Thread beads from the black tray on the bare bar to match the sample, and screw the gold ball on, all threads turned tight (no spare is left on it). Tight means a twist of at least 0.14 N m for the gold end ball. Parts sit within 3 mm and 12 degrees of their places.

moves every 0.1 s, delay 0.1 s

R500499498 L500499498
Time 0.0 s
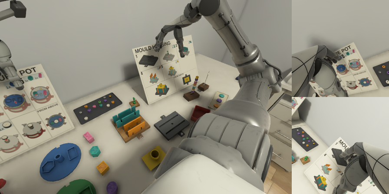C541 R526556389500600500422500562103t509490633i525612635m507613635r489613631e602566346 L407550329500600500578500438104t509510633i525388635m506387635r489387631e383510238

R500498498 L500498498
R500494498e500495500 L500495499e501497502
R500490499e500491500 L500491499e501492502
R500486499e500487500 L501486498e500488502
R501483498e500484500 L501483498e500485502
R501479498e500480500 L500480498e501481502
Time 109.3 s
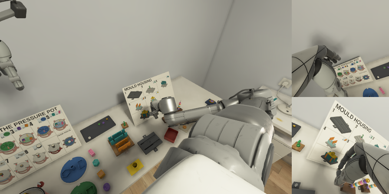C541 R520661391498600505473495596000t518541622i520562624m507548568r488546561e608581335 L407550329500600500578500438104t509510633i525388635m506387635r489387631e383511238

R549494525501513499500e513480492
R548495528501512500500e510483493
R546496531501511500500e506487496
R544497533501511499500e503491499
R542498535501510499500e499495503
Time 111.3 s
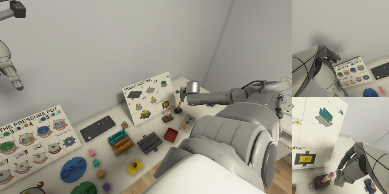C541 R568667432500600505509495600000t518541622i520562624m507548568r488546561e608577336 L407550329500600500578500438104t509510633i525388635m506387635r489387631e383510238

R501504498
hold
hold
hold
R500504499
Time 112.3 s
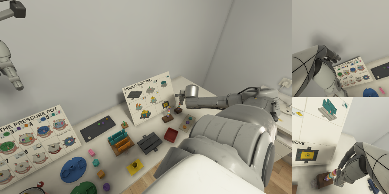C541 R569673432500600505509495600000t518541622i519562624m507548568r488547560e606583336 L407550329500600500578500438104t509510633i525388635m506387635r489387631e383510238

Rr500499501
Rt500498500r500500501
Rt500497500i500502500m500500501r500500501
Rt499494500i499505500m500499506r500499505
Rt499493500i499507500m500500506r501498507
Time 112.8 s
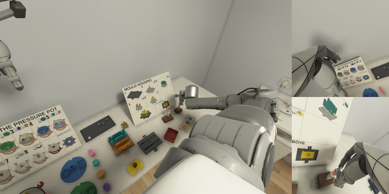C541 R569673432500600505509495600002t518538622i519565624m507548570r488545563e606583335 L407550329500600500578500438104t509510633i525388635m506387635r489387631e383510238

Ri499505500m500500507r501498507
Rm500500506r501499505
R500496498m500499505r500500503
R500489498m500500502e501491503
R499480497m500500501e503482505
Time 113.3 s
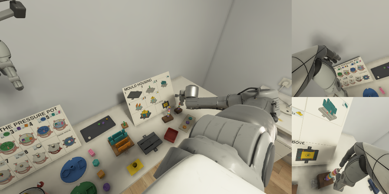C541 R569672432500600505509495599009t517532622i518570624m507547579r489544571e607582336 L407550329500600500578500438104t509510633i525388635m506387635r489387631e383510238

R489473488m500500501e506477502
R478469478e507477500
R468473471e506483498
R461479467500499500500e501490502
R456484468500498500500e497496505
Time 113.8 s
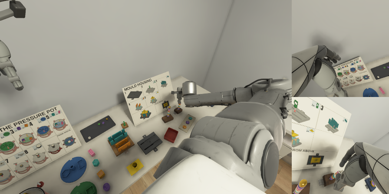C541 R556658421500600506508494599010t517532622i518570624m507547580r489544571e611571335 L407550329500600500578500438104t509510633i525388635m506387635r489387631e383510238

R454487470499497500500e493503508
R452490471499497500500e490508510
R451492472499497500500e486512513
R450494474499496500500e482517515
R449497476499496500500e478522516
